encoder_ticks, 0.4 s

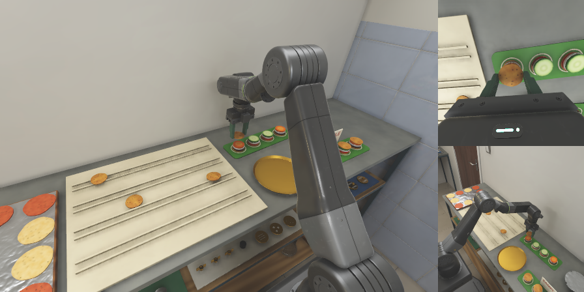R joints 9 51 56 0 73 -9, 679 -159 82, 0 0 -100, 0 -100 0, 54. Torso joints 411. Base. Camera 44 319 601, 69 -41 -60, -49 -87 3
2146,2631,2681,2049,2880,1951,54,411,0,0,2048

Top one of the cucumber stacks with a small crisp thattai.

2242,2680,2592,2047,2920,1855,53,411,0,0,2048
